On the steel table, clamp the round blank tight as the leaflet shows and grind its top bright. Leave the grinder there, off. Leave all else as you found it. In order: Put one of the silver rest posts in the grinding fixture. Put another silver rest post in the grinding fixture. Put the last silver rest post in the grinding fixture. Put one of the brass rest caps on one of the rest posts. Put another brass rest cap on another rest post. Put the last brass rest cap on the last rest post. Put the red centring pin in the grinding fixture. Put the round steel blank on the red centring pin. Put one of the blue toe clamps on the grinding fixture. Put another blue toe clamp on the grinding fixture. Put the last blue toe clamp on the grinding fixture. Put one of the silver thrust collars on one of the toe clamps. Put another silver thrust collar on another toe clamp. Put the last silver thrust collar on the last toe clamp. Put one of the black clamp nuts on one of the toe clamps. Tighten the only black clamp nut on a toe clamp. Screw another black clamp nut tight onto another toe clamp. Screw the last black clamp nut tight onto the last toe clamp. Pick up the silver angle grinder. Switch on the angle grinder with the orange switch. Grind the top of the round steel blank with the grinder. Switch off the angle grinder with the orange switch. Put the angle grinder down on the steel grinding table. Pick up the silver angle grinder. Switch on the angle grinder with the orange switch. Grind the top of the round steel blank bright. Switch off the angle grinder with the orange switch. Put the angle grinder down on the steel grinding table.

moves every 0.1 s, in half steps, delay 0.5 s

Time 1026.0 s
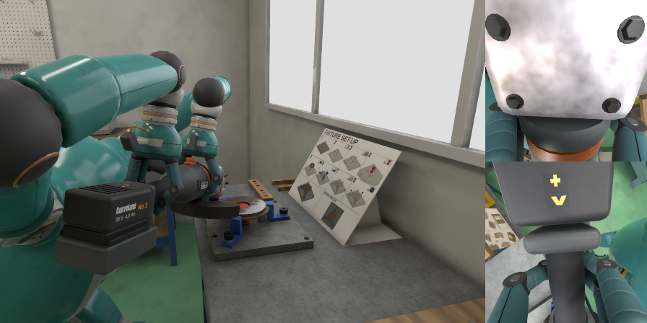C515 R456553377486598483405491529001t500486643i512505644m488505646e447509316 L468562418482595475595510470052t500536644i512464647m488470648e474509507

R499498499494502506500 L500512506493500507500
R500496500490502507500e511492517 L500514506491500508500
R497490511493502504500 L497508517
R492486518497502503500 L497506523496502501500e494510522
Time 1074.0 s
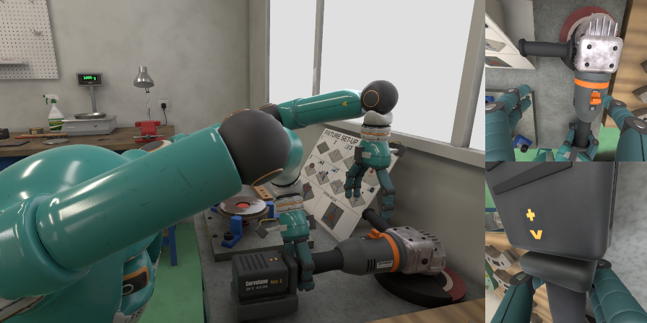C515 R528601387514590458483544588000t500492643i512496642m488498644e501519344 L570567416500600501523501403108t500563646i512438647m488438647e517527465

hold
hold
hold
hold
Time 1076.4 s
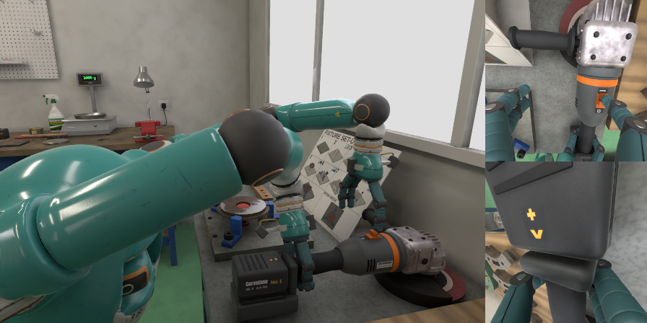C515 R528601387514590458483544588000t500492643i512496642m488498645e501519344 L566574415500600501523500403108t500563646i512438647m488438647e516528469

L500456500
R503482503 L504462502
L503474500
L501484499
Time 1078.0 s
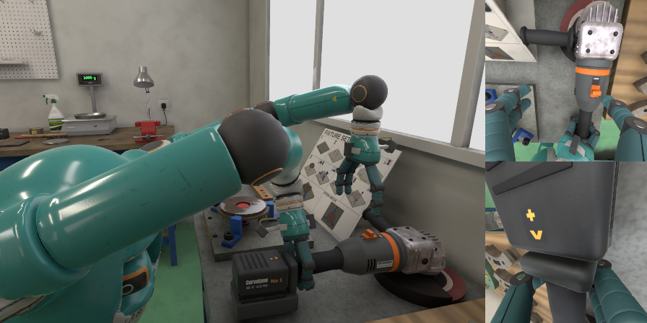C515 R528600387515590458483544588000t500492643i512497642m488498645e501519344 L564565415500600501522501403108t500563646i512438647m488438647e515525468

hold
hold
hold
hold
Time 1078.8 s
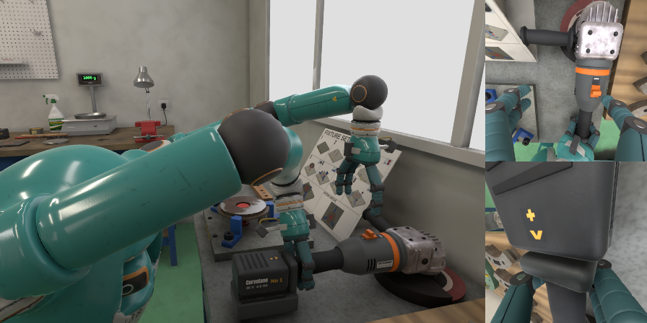C515 R528600387515590458483544588000t500492643i512497642m488498645e501519344 L564565415500600501522501403108t500563646i512438647m488438647e515525468

hold
hold
hold
hold
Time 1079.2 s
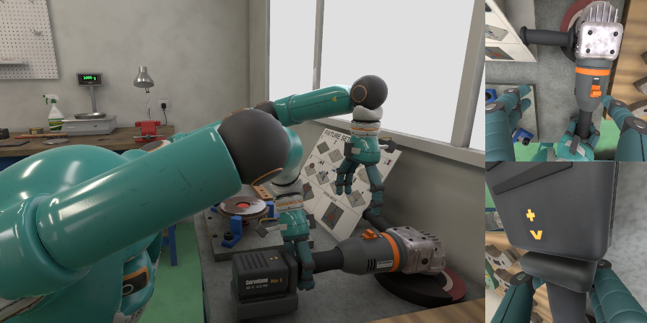C515 R528600387515590458483544588000t500492643i512497642m488498645e501519344 L564565415500600501522501403108t500563646i512438647m488438647e515525468

hold
hold
hold
hold
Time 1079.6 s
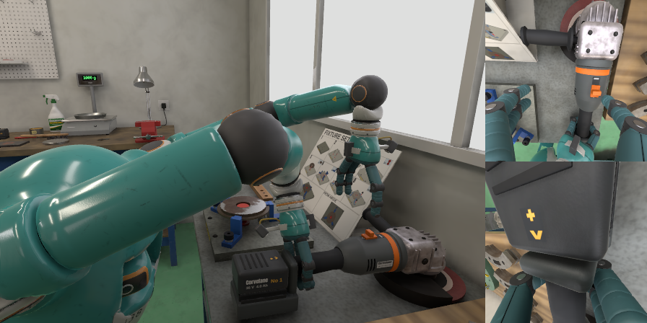C515 R528600387515590458483544588000t500492643i512497642m488498645e501519344 L564565415500600501522501403108t500563646i512438647m488438647e515525468

hold
R503494500t500514493i500492496m500487494 L497492500
Rt500505498i500497499m500495498 L496486498
Rt500499500i500501500m500501500 L492476497
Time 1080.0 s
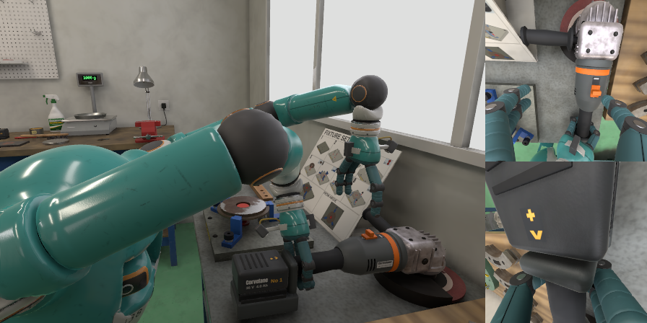C515 R528600387515590458483544588000t500492643i512497642m488498645e501519344 L564565415500600501522501403108t500563646i512438647m488438647e515525468

Rt500498500i500502500m500501500 L489466497
Rt500497499i500502499m500501499 L489460497e493470490
R500490503503500500500t500497499i500501498m500500498 L489464497e490468493
R499492501t500486500i500516500m500514498 L492472497e492474494
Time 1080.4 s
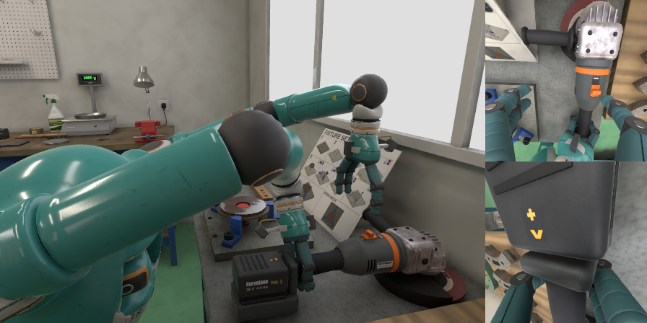C515 R528601387515590458483544588000t500492643i512497643m488499645e501519344 L563564415500600501522501403108t500563646i512438647m488438647e515525468

Rt500474501i500524501m500520498 L494482497
Rt500468501i500533501m500537497
Rt500478501i500529501m500529500
Rt500492500i500517501m500517501
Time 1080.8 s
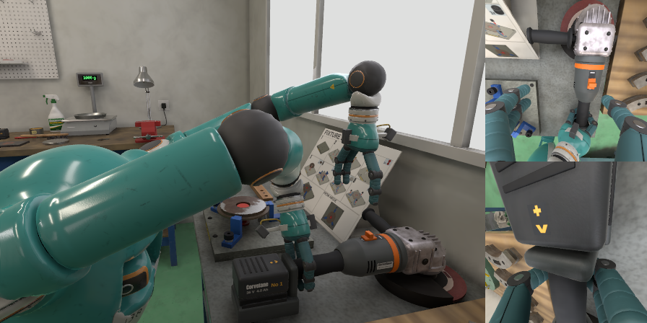C515 R528600387515590458484544588000t500488644i512503644m488506647e501519344 L561557414500600501522501403108t500563646i512438647m488438647e514521467

Rt500501500i500506501m500504502
hold
hold
R498494504
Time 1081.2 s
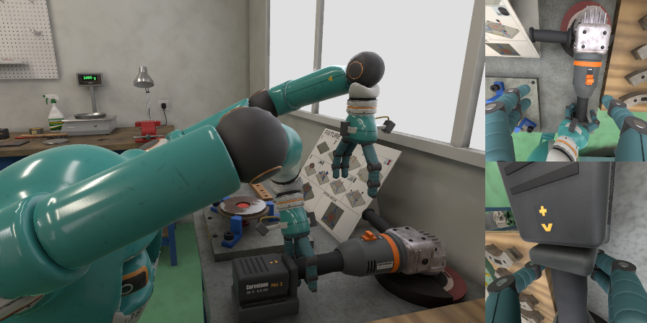C515 R528599387515590459484543589053t500461645i512530645m488532645e501518344 L560554414500600501522500403108t500563646i512438647m488438647e513517466

R497484508
R495472513
R494460517
R492452521501500501500
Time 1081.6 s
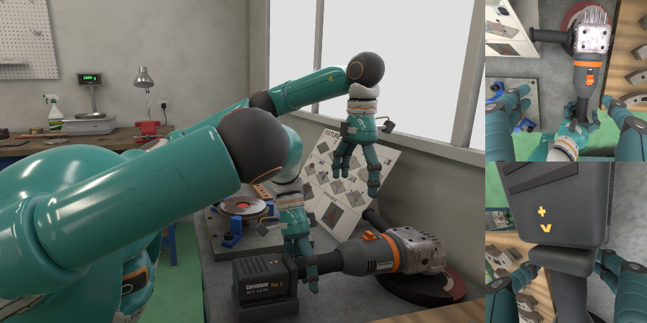C515 R528599387515590459484543589066t500458645i512540646m488541646e501518344 L560554414500600501522501403108t500563646i512438647m488438647e513517466

R494446520504500502500
R497436511513500505500
R501426504521500508500
R507420496531498512500
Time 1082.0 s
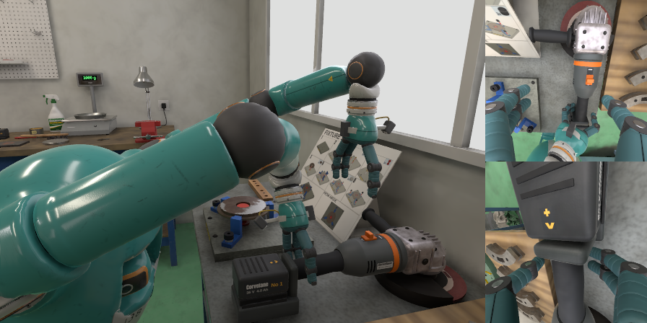C515 R527595389515590459484543589065t500458645i512540646m488541647e500517345 L560554414500600501522501403108t500563646i512438647m488438647e513517466

R510416493535498514500
R512418492535498514500
R510426493534498512500
R507444493525500509500
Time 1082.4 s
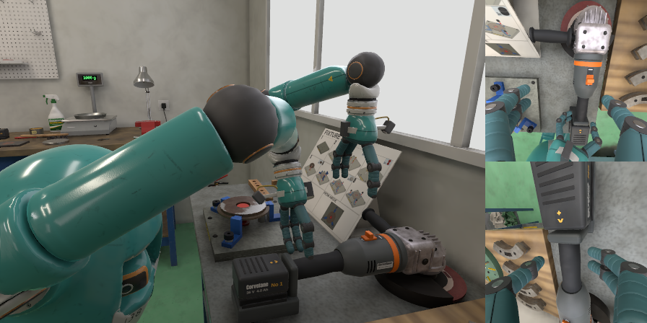C515 R526582393513593466483536592065t500458645i512540646m488541647e498512344 L560554414500600501522500403108t500563646i512438647m488438647e513517466

R504466496515500505500
R501484499
R500496500501500501500
hold
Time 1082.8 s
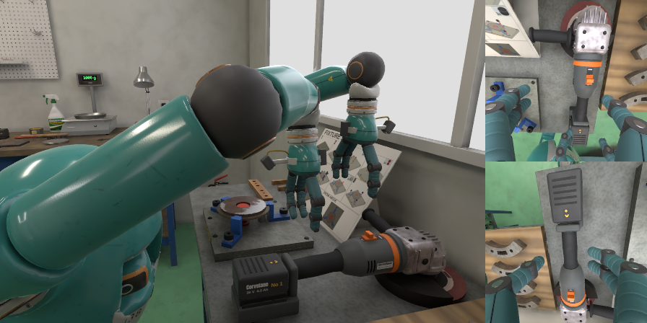C515 R528564392504599491479510597065t500458645i512540646m488541647e497507330 L560554414500600501522500403108t500563646i512438647m488438647e513517466

hold
hold
hold
R500514500 L497506500
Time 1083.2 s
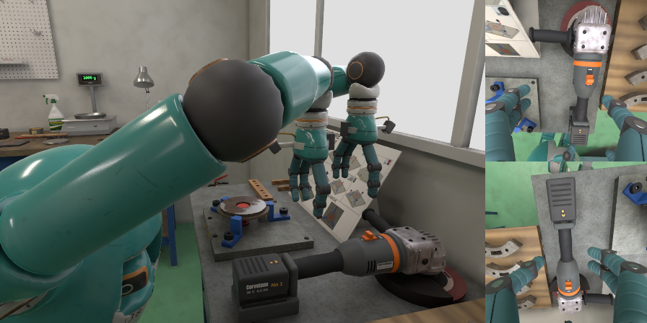C515 R529557392501600501479499598065t500458645i512540646m488541647e497506324 L560554414500600501522500403108t500563646i512438647m488438647e513517466

R501534499 L494514500
R503560497 L490526498
R501580499500498500500 L485536495
R501592499 L482542495
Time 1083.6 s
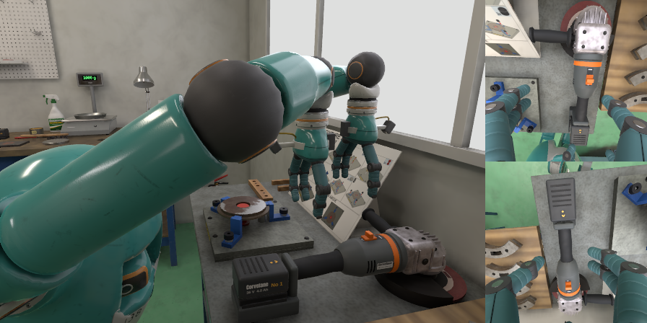C515 R529557392500600501479499598065t500458645i512540646m488541647e497506324 L560554414500600501522500403108t500563646i512438647m488438647e513517466

R500592497 L480542497
R500584497 L483540497500498500500
R501576499 L486538497
R500566500 L493534498
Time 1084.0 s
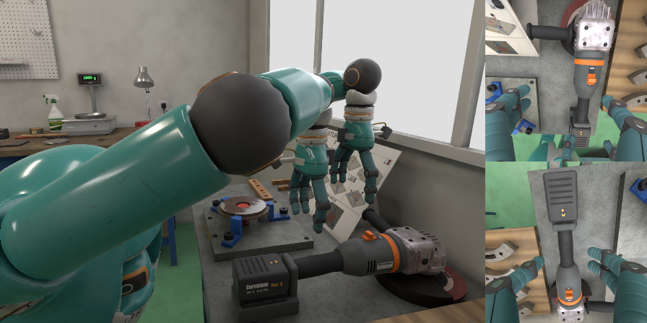C515 R529567391500600501479499598065t500458645i512540646m488541647e498509323 L559558413500600501522501403108t500563646i512438647m488438647e513518468

R500558500 L497528500
R500544500 L499524499
R500528500t500504500i500496500m500496500 L500522500
R500512500t500505500i500495500m500495500 L500516500
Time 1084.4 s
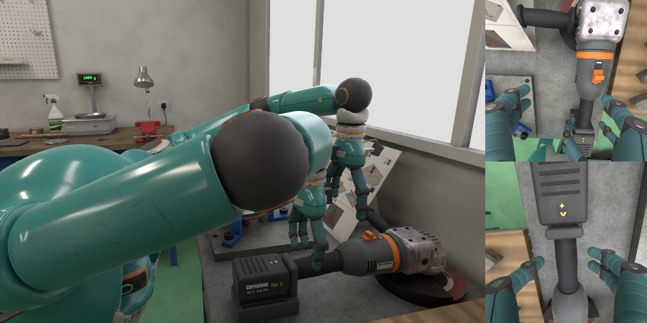C515 R529588391500600501478499598065t500458645i512540646m488541647e503519321 L554568412500600501523501403108t500563646i512438647m488438647e513523472

Rt500505500i500495500m500495500 L500510500
Rt500505500i500495500m500495500
Rt500505500i500495500m500495500
Rt500504500i500495500m500495500 L500500500
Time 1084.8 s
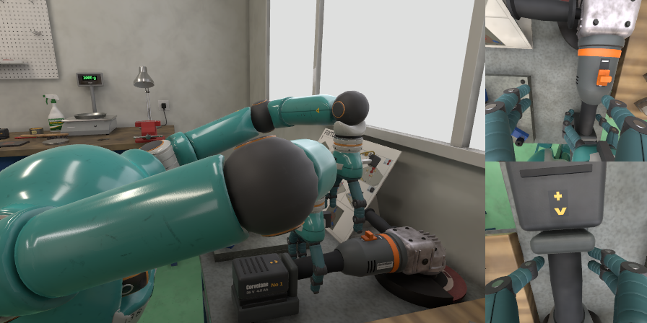C515 R529598391500600501478499598064t500459645i512540646m488540647e505524321 L554574412500600501523501403108t500563646i512438647m488438647e513525473

Rt500504500i500495500m500495500
Rt500504500i500495500m500495500
Rt500504500i500495500m500495500
Rt500504500i500495500m500495500
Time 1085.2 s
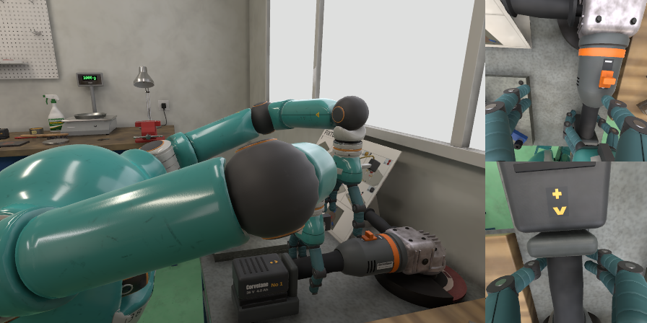C515 R529598391500600501478499598053t500465645i512534646m488535647e505524321 L554575412500600501523501403108t500563646i512438647m488438647e513526473

Rt500504500i500495500m500495500
Rt500504500i500496500m500495500
Rt500504500i500496500m500495500
Rt500504500i500496500m500495500
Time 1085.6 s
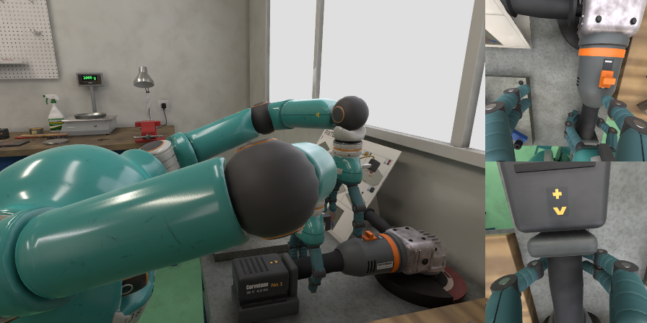C515 R529598391500600501478499598043t500469645i512529646m488529647e505524321 L554575412500600501523501403108t500563646i512438647m488438647e513526473

Rt500504500i500496500m500495500
Rt500504500i500496500m500495500
Rt500504500i500496500m500495500
Rt500504500i500496500m500495500
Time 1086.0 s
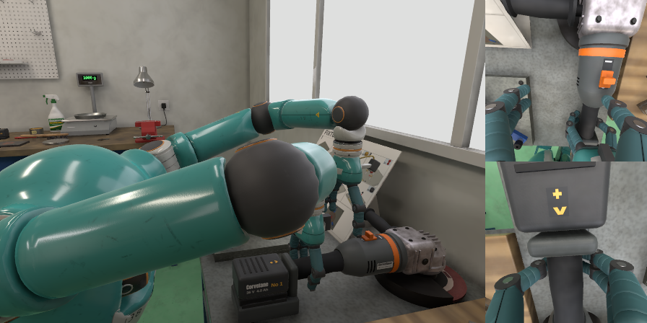C515 R529598391500600501478499598032t500474645i512523646m488524647e505524321 L554575412500600501523501403108t500563646i512438647m488438647e513526473

Rt500504500i500496500m500495500
Rt500499500i500496500m500495500
R500500500i500496500m500495500 L504502502
Rt500498500i500496500m500495500 L508502503
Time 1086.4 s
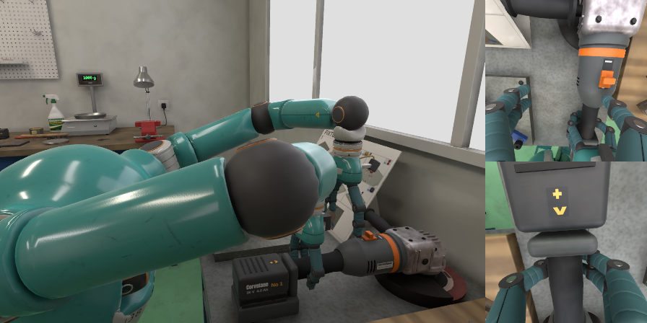C515 R529598391500600501478499598022t500479645i512519646m488518647e505524321 L554575412500600501523501403108t500563646i512438647m488438647e513526473

Ri500496500m500494500 L513500502
Ri500495500m500500499 L517500503
Ri500495500 L521500505
Rt500501500i500499500m500497499 L521500505
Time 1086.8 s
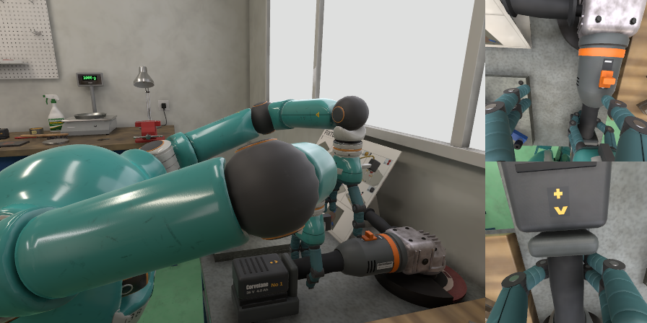C515 R529598391500600501478499598016t500480645i512514646m488512647e505524321 L554575412500600501523501403108t500563646i512438647m488438647e513526473

Rt500510496i500493496m500489496 L518500505
Rt500520492i500486493m500482493 L515500505
Rt500523489i500482491m500479490 L508490500
Rt500519491 L503474497
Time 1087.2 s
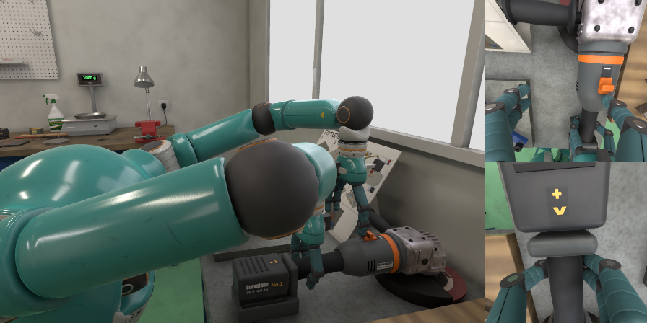C515 R529598391500600501478499598014t500479645i512510647m488510647e505524321 L557575413500600501523501403108t500563646i512438647m488438647e514526472

Rm500481491 L512470483500500503500
Rt500517493 L533482468498500507500
L549498456498500510500
L558510451498500510500
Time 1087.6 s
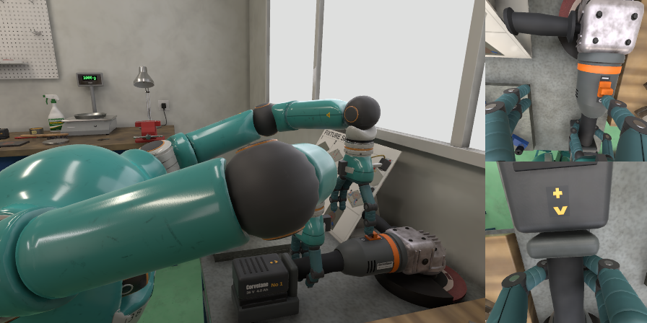C515 R529599391500600501478499598003t500486642i512506645m488506645e505524321 L561574414500600501523501403108t500563646i512438647m488438647e515526471

L549524456498500510500
L529542472
L513556488
L503564497
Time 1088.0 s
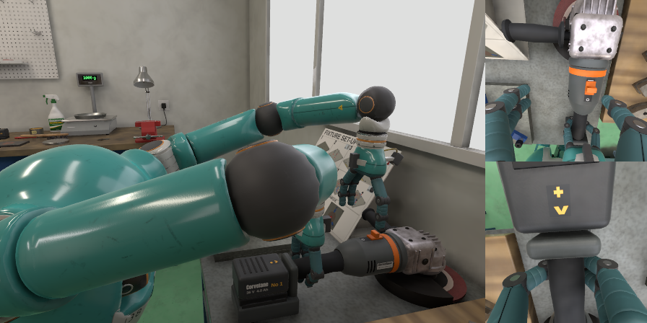C515 R529599391500600501478499598002t500487642i512506645m488505645e505524321 L566570409496600500523501403108t500563646i512438647m488438647e517525464

R501494501500500500500 L499568499500500500500
L497568500e504524516
L496560498
L497548500
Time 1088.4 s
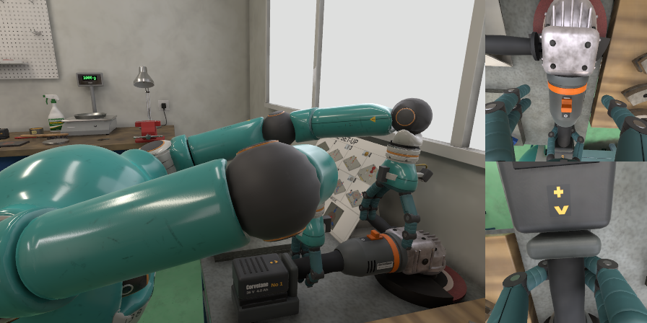C515 R529599391500600501478499598002t500487642i512506645m488505645e505524321 L575577401490600499523501403108t500563646i512438647m488438647e521530446

L497532500
hold
hold
hold
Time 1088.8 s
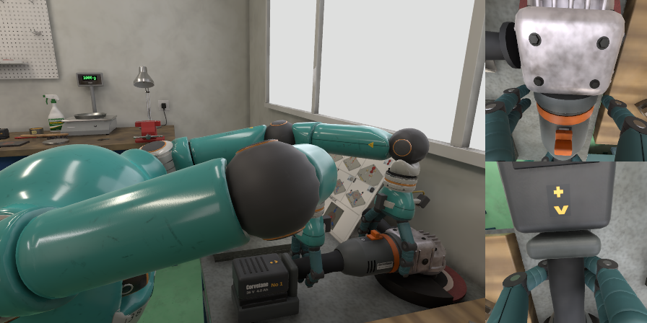C515 R529599391500600500478500598002t500486642i512505645m488505645e505524321 L574592401490600499523502403108t500563646i512438647m488438647e523536448

Lt500496500i500505500m500504500
L500500500
Li500505500m500504500
Lt500497500i500505500m500504500
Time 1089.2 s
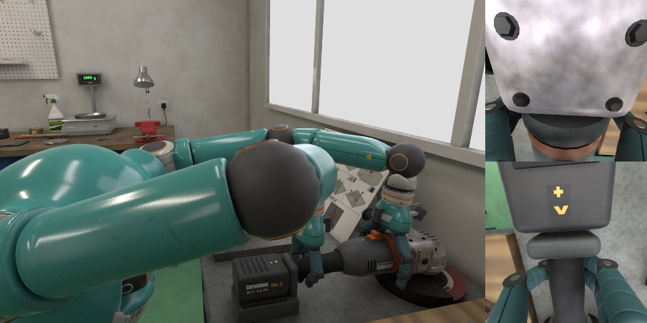C515 R529599391500600500478500598002t500486642i512505645m488505645e505524321 L574597401490600499523502403108t500563646i512438647m488438647e523539450

Li500505500m500504500
Lt500498500i500505500m500504500
Lt500497500i500505500m500505500
Lt500497500i500505500m500505500
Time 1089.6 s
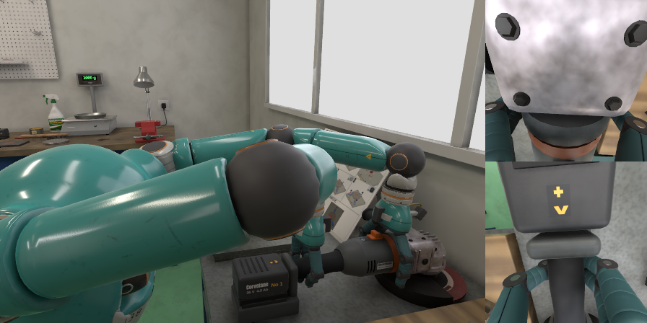C515 R529599391500600500478500598002t500486642i512505645m488505645e505524321 L574597401490600499523501403101t500560646i512443647m488441647e523539450

Lt500496500i500505500m500505500
Lt500496500i500505500m500505500
Rt500517493m500481490 Lt500496500i500505500m500505500
Lt500496500i500505500m500505500
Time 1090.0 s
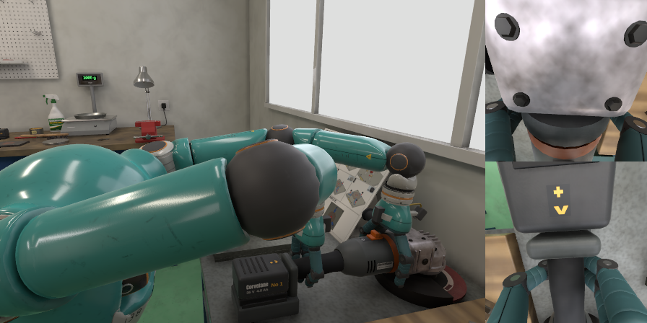C515 R529599391500600500478500598002t500486642i512505645m488505645e505524321 L574597401490600499523501403094t500557646i512448647m488445647e523539450

Lt500496500i500505500m500505500
Lt500496500i500505500m500505500
Lt500496500i500505500m500505500
Lt500496500i500505500m500505500
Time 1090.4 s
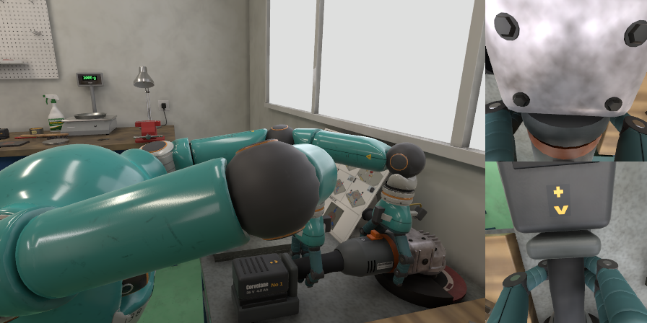C515 R529599391500600500478500598002t500486642i512505645m488505645e505524321 L574597401490600499523501403084t500553646i512453647m488451647e523539450

Lt500496500i500505500m500505500
Lt500496500i500505500m500505500
Lt500496500i500501500m500505500
Lt500495500i500499500m500505500
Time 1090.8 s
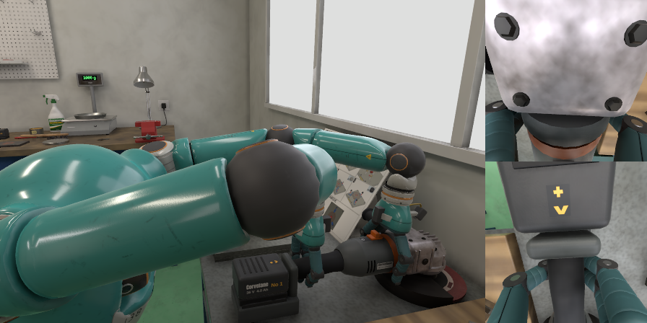C515 R529599391500600500478500598001t500486643i512505645m488505645e505524321 L574597401490600499523501403074t500549646i512459646m488457647e523539450

Lt500500499i500499500m500505500
Lt500497500i500504500m500503500
Lt500486498i500513498m500510498
Lt500476495i500520496m500518496
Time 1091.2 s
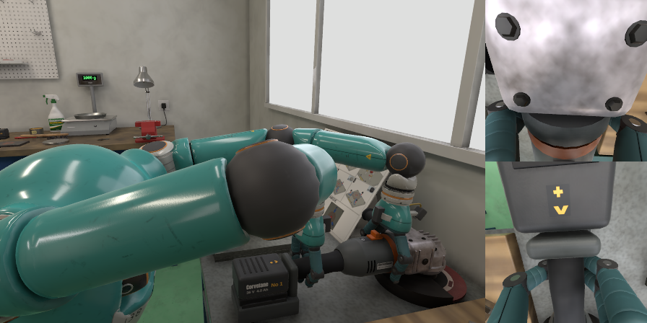C515 R529599391500600500478500598001t500486643i512505645m488505645e505524322 L574597401490600499523501403064t500544646i512463647m488462647e523539450

Lt500474494i500521495m500521495
Lt500474494i500522495m500524495
R500492500 Li500522495m500524494
Lt500476495
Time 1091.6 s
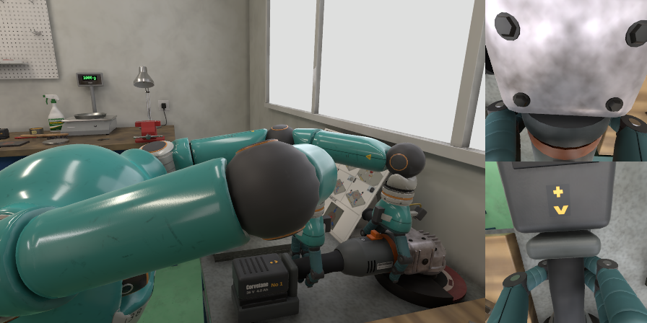C515 R529599391500600500478500598001t500486643i512505645m488505645e505524322 L574597401490600499523501403059t500541645i512464646m488465647e523539450

hold
hold
hold
hold
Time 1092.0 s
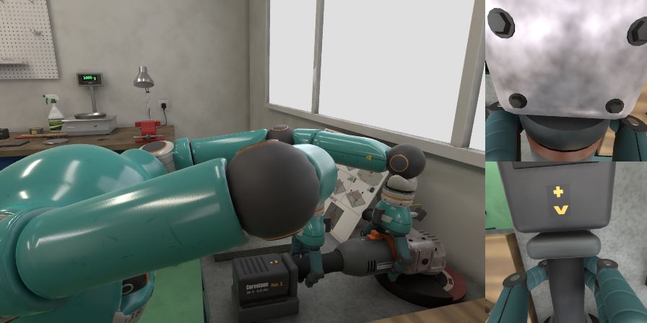C515 R529599391500600500478500598001t500486643i512505645m488505645e505524322 L574598401490600499523502403053t500537644i512466646m488466646e523540449

hold
R499488501 L500490503
R497482503 L499484501
R497466503 L499470501
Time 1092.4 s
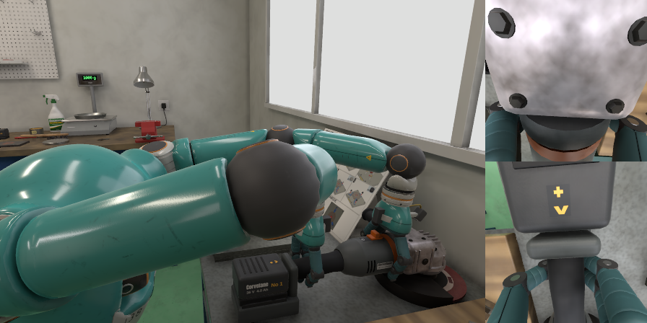C515 R529599391500600500478500598001t500486643i512505645m488505645e505524321 L574598401490600499523502403053t500537644i512467646m488466646e523540449

R497450500t500518491m500483492 L497452500
R492438491 L492434491t500475494m500522495
R483424483 L486422483
R469418479e477454473 L471406478
